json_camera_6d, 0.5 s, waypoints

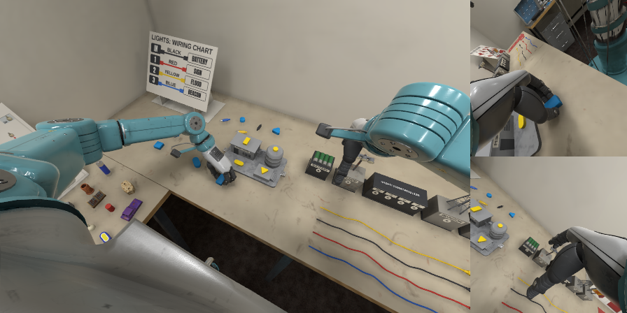R 241 6 439, 0 62 78, 48 -69 55, 96, tips 15 -12 123, 21 106 124, 4 106 125. L -50 78 699, 0 62 78, -85 -41 32, 19, tips 16 -31 124, 21 -65 125, 4 -65 125. Base. Head 29 52. Camera 610, 0 -62 -78
{"right": {"position": [0.241, 0.006, 0.439], "rotation": [-0.878, -0.375, 0.298, 0.480, -0.687, 0.546], "gripper": 0.096, "thumb": [0.015, -0.012, 0.123], "index": [0.021, 0.106, 0.124], "middle": [0.004, 0.106, 0.125]}, "left": {"position": [-0.050, 0.078, 0.699], "rotation": [-0.520, 0.667, -0.533, -0.854, -0.408, 0.323], "gripper": 0.019, "thumb": [0.016, -0.031, 0.124], "index": [0.021, -0.065, 0.125], "middle": [0.004, -0.065, 0.125]}, "base": [0.000, 0.000, 0.000], "head": [0.500, 0.899]}

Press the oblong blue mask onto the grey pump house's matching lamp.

{"right": {"position": [0.241, 0.006, 0.439], "rotation": [-0.878, -0.375, 0.298, 0.479, -0.687, 0.546], "gripper": 0.096, "thumb": [0.015, -0.012, 0.123], "index": [0.021, 0.106, 0.124], "middle": [0.004, 0.106, 0.125]}, "left": {"position": [-0.050, 0.077, 0.698], "rotation": [-0.520, 0.668, -0.533, -0.854, -0.408, 0.323], "gripper": 0.004, "thumb": [0.017, -0.043, 0.121], "index": [0.021, -0.056, 0.123], "middle": [0.004, -0.060, 0.124]}, "base": [0.000, 0.000, 0.000], "head": [0.500, 0.899]}
